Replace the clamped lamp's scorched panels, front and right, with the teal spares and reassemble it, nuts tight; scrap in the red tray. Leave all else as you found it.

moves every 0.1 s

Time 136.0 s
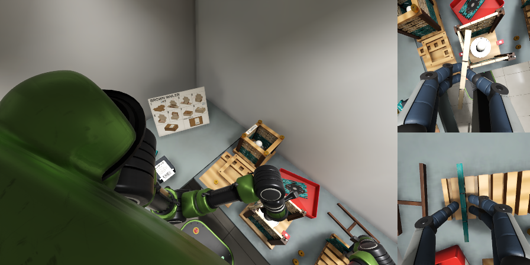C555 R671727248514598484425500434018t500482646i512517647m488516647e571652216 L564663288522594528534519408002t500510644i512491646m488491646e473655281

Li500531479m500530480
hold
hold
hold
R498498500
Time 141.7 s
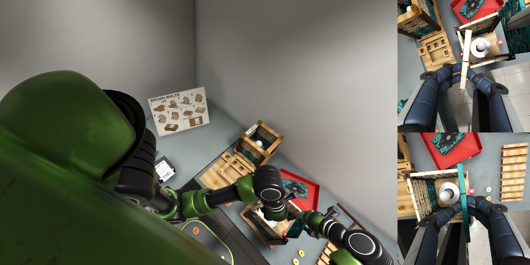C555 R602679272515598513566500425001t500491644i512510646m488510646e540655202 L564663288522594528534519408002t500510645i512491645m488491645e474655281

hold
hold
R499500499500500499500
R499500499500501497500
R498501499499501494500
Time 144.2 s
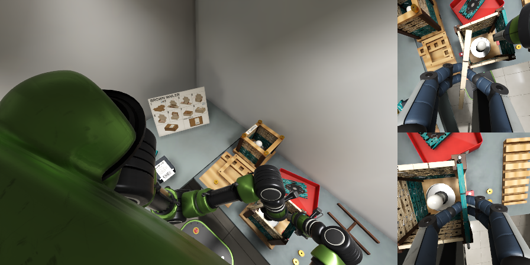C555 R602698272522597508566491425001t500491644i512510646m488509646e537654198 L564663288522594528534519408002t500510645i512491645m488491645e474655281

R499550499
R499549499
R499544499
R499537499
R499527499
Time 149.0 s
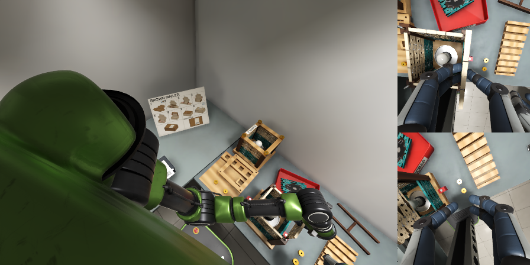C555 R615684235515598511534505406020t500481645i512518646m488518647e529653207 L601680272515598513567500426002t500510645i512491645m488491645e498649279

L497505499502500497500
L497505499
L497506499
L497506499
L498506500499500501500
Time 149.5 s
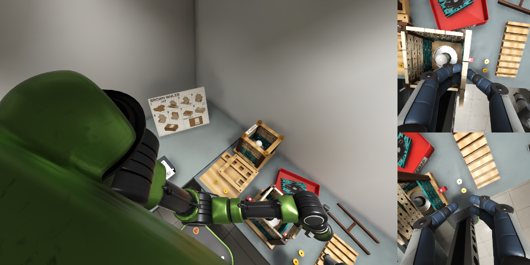C555 R615684235515598511534505406020t500481645i512518646m488518647e529653207 L601683271517598514567499426002t500510645i512491645m488491645e496650279

L500505501498500502500
L501504502497500503500
L501503502497500503500
hold
hold
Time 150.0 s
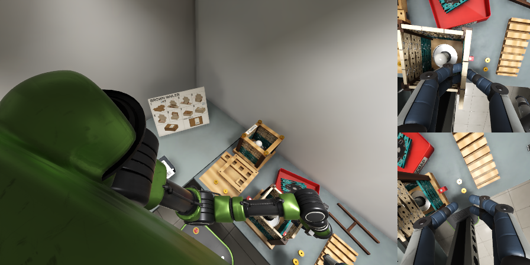C555 R615684235515598511534505406020t500481645i512518646m488518647e529653207 L601685272513599511567499426002t500510645i512491645m488491645e498649279

L499499500
hold
hold
L499505500
L499512500
L499525500
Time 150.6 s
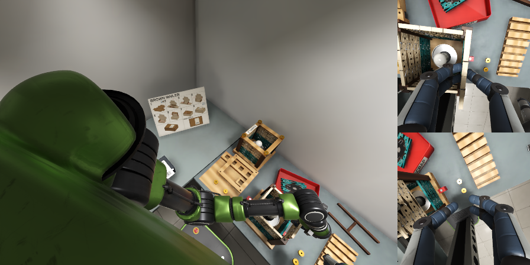C555 R615684235515598511534505406020t500481645i512518646m488518647e529653207 L602687272513599511567499426002t500510645i512491645m488491645e498649280

L498534500
L498535500
L498531500
L498523500
L498516499
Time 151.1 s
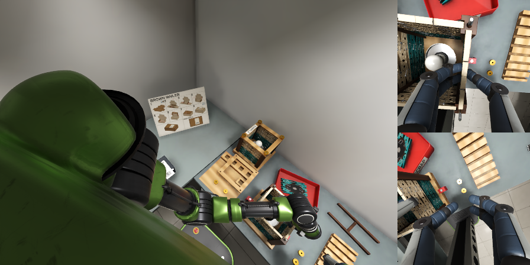C555 R615684235515598511534505406020t500481645i512518646m488518647e529653207 L602700272513599511567500426002t500510645i512491645m488491645e496649280

L499509499
hold
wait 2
Lt500474485i500524486m500523487
L498498500t500491496i500509496m500508496
L498495500t500501500i500499500m500499500
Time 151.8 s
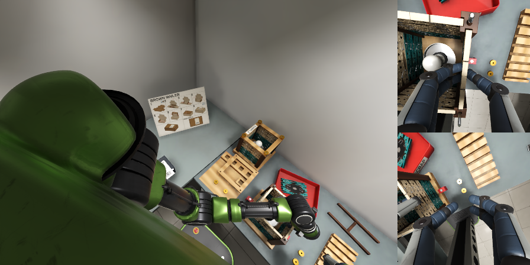C555 R615684235515598511534505406020t500481645i512518646m488518647e529653207 L602701272513599511567499426003t500511645i512491645m488491645e496650280

L499490500t500502500i500498500m500498500
L500481500t500503500i500497500m500497500
L501473499t500503500i500497500m500497500
L507471496501502498500t500506500i500494500m500494500
L512475493502504497500m500495501
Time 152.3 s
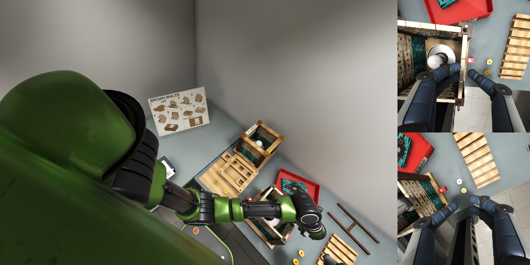C555 R615684235515598511534505406020t500481645i512518646m488518647e529653207 L603693271514598511566499425015t500517645i512485646m488485646e497649279

L514482492502504496500t500503500i500496501
L512487493502503497500
Lm500499500
L502496498
hold
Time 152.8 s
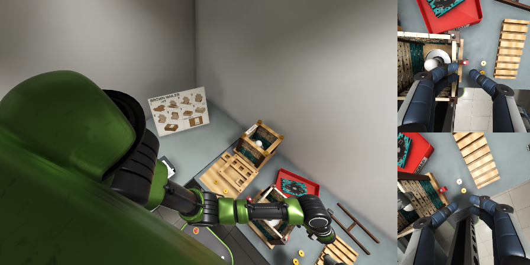C555 R615684235515598511534505406020t500481645i512518646m488518647e529653207 L607689269518598513563499423019t500519645i512482647m488483646e500648279

hold
hold
B499500499
B492503490
B479507473
B465513456
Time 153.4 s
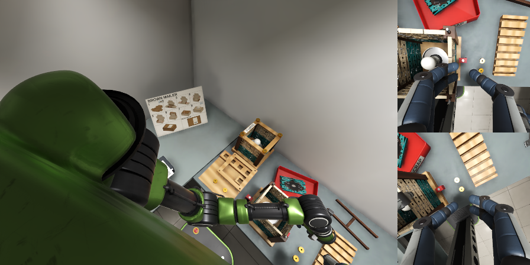C555 R614685234515598510534505406020t500481645i512518646m488518647e525653204 L606689268517598512563499423020t500519645i512482647m488482646e498648276

B456516444
B452518439
B454517442
B461514451
B474510466
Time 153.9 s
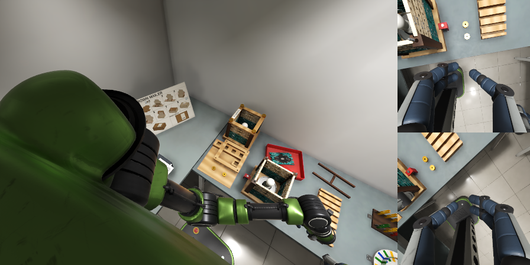C554 R615684236516598511534506406020t500481645i512518646m488518647e531653209 L608688270518597513563499423020t500519645i512482647m488482646e503648281

B489505484
hold
hold
R501501500500500500500
hold
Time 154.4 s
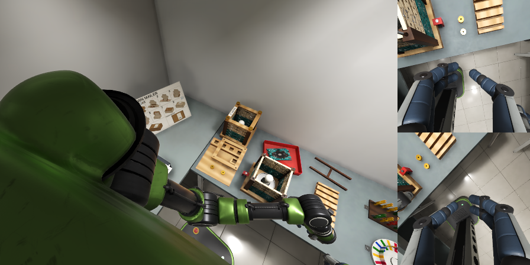C555 R614685234515598511534505406020t500481645i512518646m488518647e527653205 L607689269517598512563499423020t500519645i512482647m488482646e499648277

hold
hold
hold
hold
hold
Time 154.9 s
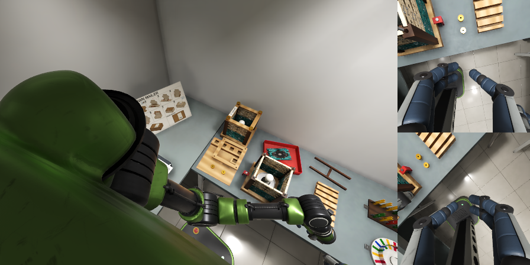C554 R615684235516598511534505406020t500481645i512518646m488518647e529653207 L608689269518598513563499423020t500519645i512482647m488482646e502648279

hold
hold
hold
R499502504t500496500i500504500m500504500 L493499504t500504500i500497500m500496500
R501507510499499501500t500489500i500511500m500511500 L488499510500499500500t500511500i500489500m500489500
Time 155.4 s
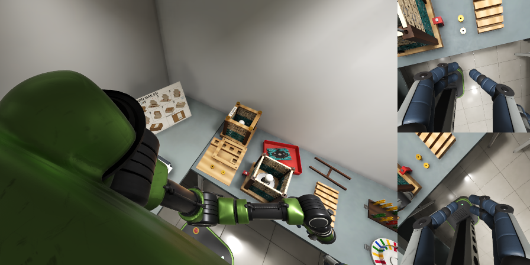C555 R615685235516598511534505406021t500480645i512518646m488518647e529653207 L607689269518598513563499423021t500520645i512482647m488482646e500648279

R505515520499498501500 L477499521499499501500
R508523530498497502500 L467498531498498501500
R511530539498497503500 L457498539498498502500
R512534545498496503500 L451498544498497502500
R512536548498496503500i500501500 L449498546498497502500
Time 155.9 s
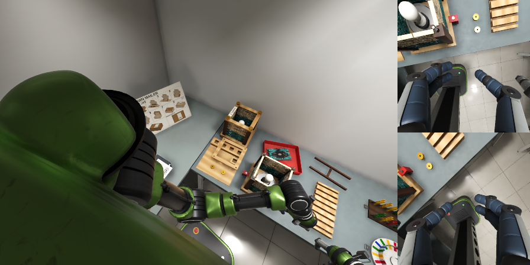C555 R618695247511599509537504407041t500470645i512528647m488529647e536654205 L594688282516598511565498424041t500530645i512471647m488472646e489652282

R513537549497496503500 L448499547498497502500
R513538549497496503500 L449500548498497503500
R514538549497496503500 L450501549498497503500
R513538549498496503500 L451502550498496503500
R513538549498496503500 L452503550498496503500
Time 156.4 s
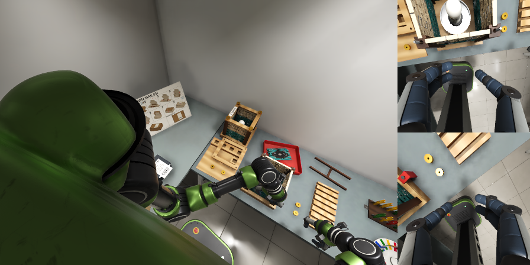C555 R624711268506600504542501409042t500470645i512529647m488529647e552655210 L573689302513599508569497427041t500530645i512471647m488471646e474654283

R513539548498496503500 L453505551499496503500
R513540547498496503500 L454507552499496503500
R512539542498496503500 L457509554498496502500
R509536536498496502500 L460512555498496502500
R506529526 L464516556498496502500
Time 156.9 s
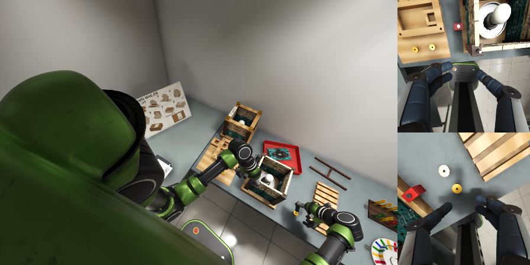C555 R630728286501600501547500412042t500470645i512529647m488529647e569652222 L554692324509599505573497432041t500530645i512471647m488471646e468655283

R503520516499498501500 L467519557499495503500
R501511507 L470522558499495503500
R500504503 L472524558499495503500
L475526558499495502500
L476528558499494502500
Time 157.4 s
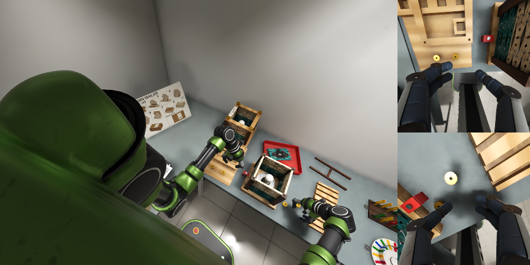C555 R631733291500600500549500413042t500470645i512529647m488529647e573649226 L542701348506600503578498437041t500530645i512471647m488471646e472654290

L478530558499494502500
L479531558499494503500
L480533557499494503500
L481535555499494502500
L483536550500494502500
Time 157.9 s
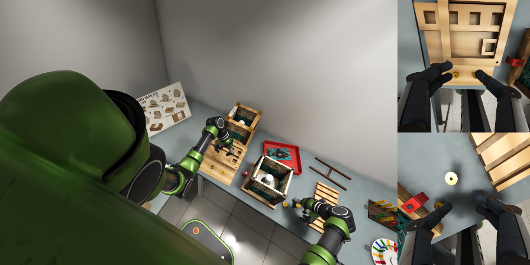C555 R631733291500600500549500413042t500470645i512529647m488529647e573650226 L534715372502600501583498444041t500530645i512471647m488471646e478650305

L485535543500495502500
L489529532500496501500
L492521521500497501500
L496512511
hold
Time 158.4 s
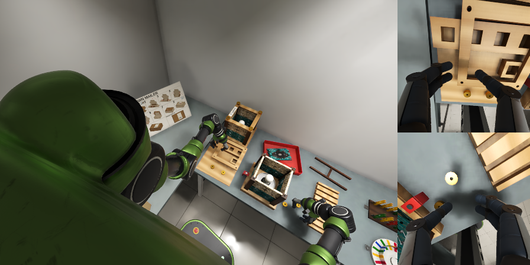C555 R631733290500600500549500413042t500470645i512529647m488529647e573650226 L529727385500600500586500449041t500530645i512471647m488471646e481645318

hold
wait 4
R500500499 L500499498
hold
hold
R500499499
